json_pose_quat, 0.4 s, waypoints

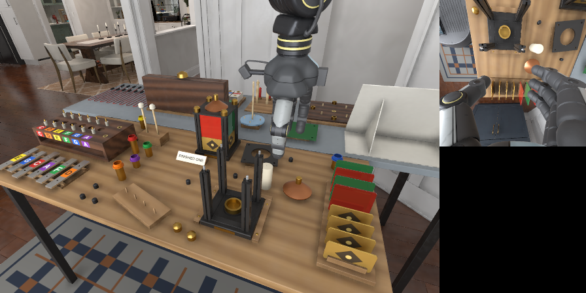R 590 -367 277, 7 0 -100, 99 -13 7, 80, tips 0 -59 176, 30 46 178, 0 45 178, -30 46 178. Base. Camera 99 -362 541, 81 25 -53, 27 -96 -4
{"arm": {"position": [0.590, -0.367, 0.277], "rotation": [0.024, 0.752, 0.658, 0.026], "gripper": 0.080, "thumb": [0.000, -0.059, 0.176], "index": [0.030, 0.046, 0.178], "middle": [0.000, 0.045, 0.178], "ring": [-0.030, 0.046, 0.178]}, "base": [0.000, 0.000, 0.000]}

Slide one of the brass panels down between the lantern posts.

{"arm": {"position": [0.567, -0.399, 0.271], "rotation": [0.030, 0.755, 0.654, 0.027], "gripper": 0.047, "thumb": [0.000, -0.042, 0.176], "index": [0.030, 0.027, 0.178], "middle": [0.000, 0.026, 0.178], "ring": [-0.030, 0.028, 0.178]}}
